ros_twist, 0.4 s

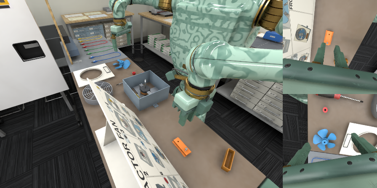R 311 -370 180, -1 0 -100, 98 20 0, 110. L 480 199 147, 1 -1 -100, -98 20 -1, 24. Base. Camera 759 293 491, -50 -55 -67, -74 68 -1

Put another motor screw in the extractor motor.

right_twist: {linear: {x: 0.000, y: 0.000, z: 0.000}, angular: {x: 0.00, y: 0.00, z: 0.00}}
right_gripper: {position: 0.110}
left_twist: {linear: {x: 0.026, y: 0.079, z: -0.095}, angular: {x: 0.00, y: 0.00, z: 0.00}}
left_gripper: {position: 0.024}
cmd_vel: {linear: {x: 0.000, y: 0.000}, angular: {z: 0.000}}
